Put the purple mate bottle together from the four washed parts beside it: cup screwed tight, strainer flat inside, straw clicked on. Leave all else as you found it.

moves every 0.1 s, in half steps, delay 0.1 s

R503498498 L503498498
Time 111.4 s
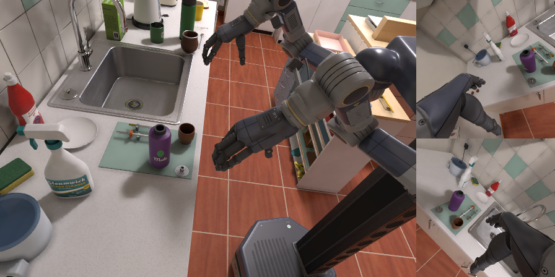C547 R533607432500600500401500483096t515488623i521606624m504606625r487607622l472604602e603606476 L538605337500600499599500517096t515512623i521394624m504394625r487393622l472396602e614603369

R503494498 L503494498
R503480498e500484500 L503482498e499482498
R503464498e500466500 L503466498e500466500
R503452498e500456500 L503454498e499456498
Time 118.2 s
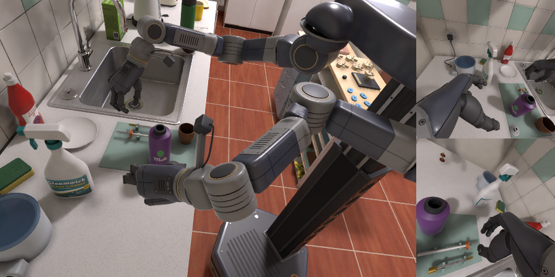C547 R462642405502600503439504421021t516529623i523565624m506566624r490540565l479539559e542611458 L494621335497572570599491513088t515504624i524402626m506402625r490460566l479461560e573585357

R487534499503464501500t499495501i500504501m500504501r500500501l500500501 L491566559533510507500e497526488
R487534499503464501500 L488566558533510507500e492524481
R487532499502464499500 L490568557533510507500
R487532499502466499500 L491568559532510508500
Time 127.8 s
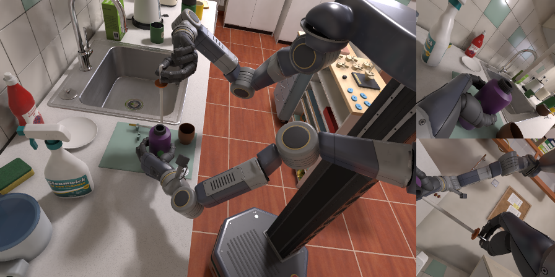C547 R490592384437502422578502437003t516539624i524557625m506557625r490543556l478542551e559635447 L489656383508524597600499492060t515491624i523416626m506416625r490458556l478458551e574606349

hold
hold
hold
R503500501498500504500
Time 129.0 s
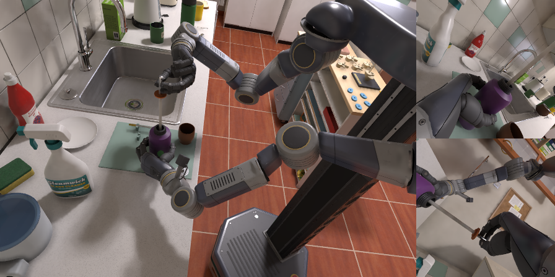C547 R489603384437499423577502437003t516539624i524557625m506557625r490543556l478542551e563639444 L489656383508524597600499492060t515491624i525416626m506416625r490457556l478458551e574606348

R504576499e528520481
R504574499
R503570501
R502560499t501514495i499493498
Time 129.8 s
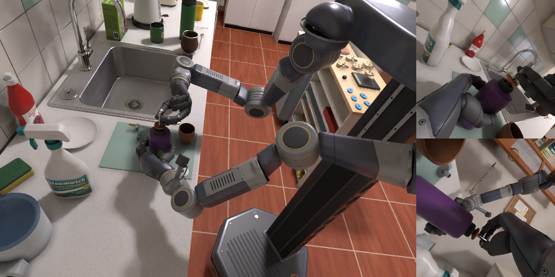C547 R489630384437499423577502437003t515539624i524558626m506557625r490543556l478542551e573646435 L489656382508524597600499492060t515491624i525416626m506416625r490457556l478458551e574606348

R503508501
hold
hold
R503498498
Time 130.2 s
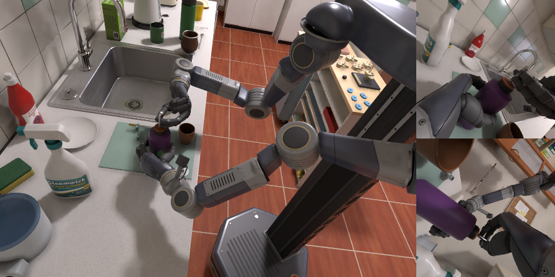C547 R489632384437499423577502437003t515539624i524557626m506557625r490543556l478542551e573647434 L489656383508524597600499492060t515491624i525416626m506416625r490457556l478458551e574606348

hold
Rt501511496i499494498m500495497
Rt500504499i500498499m500498499
Rt500499500i500501500m500501500
Rt500498500i500502500m500502500
Rt500497500i500503500m500503500
Rt500496500i500504500m500504500
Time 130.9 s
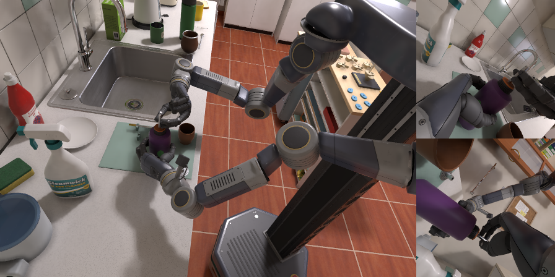C547 R489632384437499423577502437007t515537624i524559626m506559625r490543556l478542551e573647434 L489656383508524597600499492060t515491624i525416626m506416625r490457556l478458551e574606348

Rt500491500i500508500m500508500r500498504l500498504
Rt500492500m500506500r500499503l500499503
Rt500494500i499504500r500498506l501498505
Rr500499504l501500503
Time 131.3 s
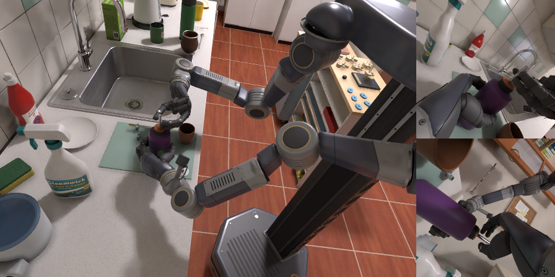C547 R489632384437499423577502437022t515529624i524566626m506566625r490541558l478540554e573647434 L489656383508524597600499492060t515491624i525416626m506416625r490457556l478458551e574606348

Rl500500503 Li499508499
Rt500499500r500500502l500500502
Rr500500502
Rr500500502l501500501
Rr500500502l501500501
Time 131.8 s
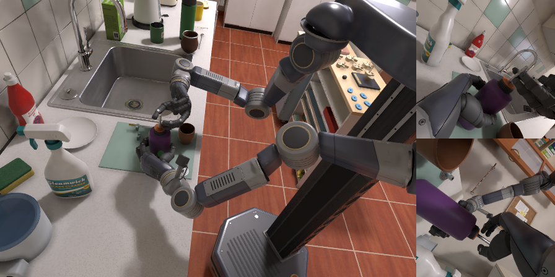C547 R489632384437499423577502437026t515527624i523567626m506567625r490540564l478540558e573647434 L489656383508524597600499492060t515491624i524416625m506416625r490457556l478458551e574606348

R506498501t500495500i500504500m500505500r500500502
R515498512t500487500i500513500m500513500l500499501
R524498525502500499500t500480500i500520500m500520500
R525498527511502491500t500479500i500521500m500521500e511498512
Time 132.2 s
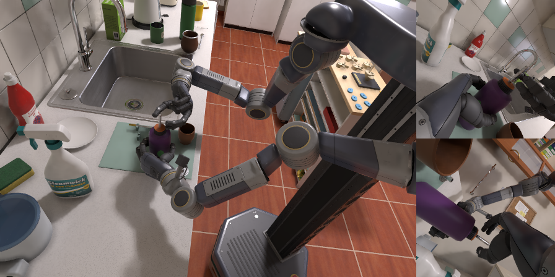C547 R491632386437499423577502437043t515518624i523576626m507576625r490540566l479539559e574647434 L489656383508524597600499492060t515491624i524416625m506416625r490457556l478458551e574606348

R519496521521504481500e504492524 L504498499
R513494513525502476500
R508496504525502476500
R503496501525504476500t500499500
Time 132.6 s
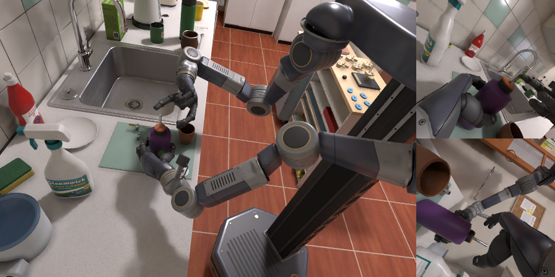C547 R494632391437520425576501436078t515500624i523594626m507593625r490540566l478539559e575646437 L489656383508524597600500492060t515491624i524416625m506416625r490457556l478458551e574606349

R503494501525504476500
R502494499525502476500
R502496499524502474500
R501496497524504474500
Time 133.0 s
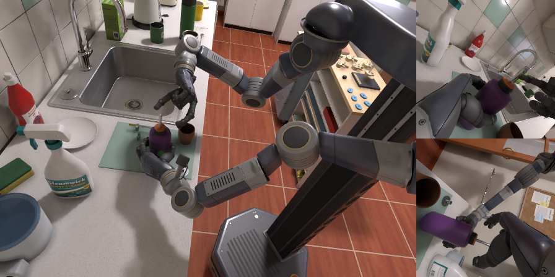C547 R494632391441545433575500434079t515500624i523594626m507594625r490540566l478539559e570642443 L489656383508524597600499492060t515491624i524416625m506416625r490457556l478458551e574606349

R501496497527504475500e462466533
R502496496525502476500
R502498499525504476500
R503500501525504476500
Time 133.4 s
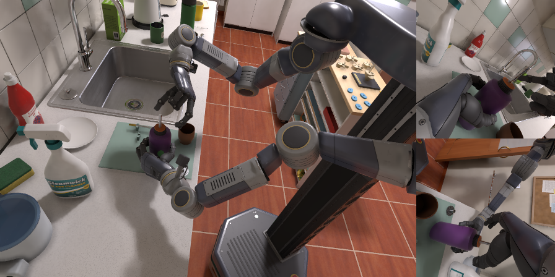C547 R494633391451568445573498432079t515500624i523594626m507594625r490540566l478539559e562635450 L489656383508524597600499492060t515491624i524416625m506416625r490457556l478458551e574606349

R504502502525502476500
R505506504525502476500e462462516
R508508504525504476500e467456522
R510512508524504474500e472452526
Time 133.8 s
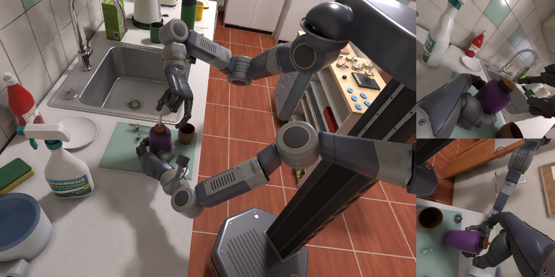C547 R495635393464585462571498430079t515500624i523594626m507594625r490540566l478539559e554627453 L489656383508524597600499492060t515491624i524416625m506416625r490457556l478458551e574606349

R513516513524504474500e475452527
R519524518525502476500e483452528
R527532525525502476500e491452530
R537546538525504476500e504460531
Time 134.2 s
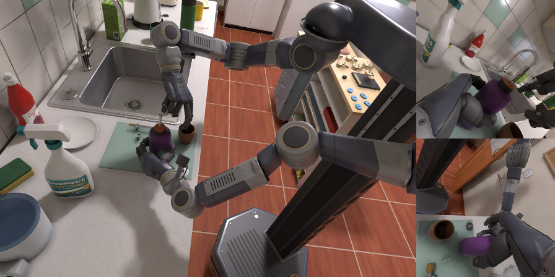C547 R498640397481596480569499428079t515500624i523594626m507594625r490540566l478539559e549617459 L489656383508524597600499492060t515491624i524416625m506416625r490457556l478458551e574606349

R546556547525504476500e513474527
R543552543522502478500e516490516
R535542534516502484500e511490512
R519524518509502492500e504488509
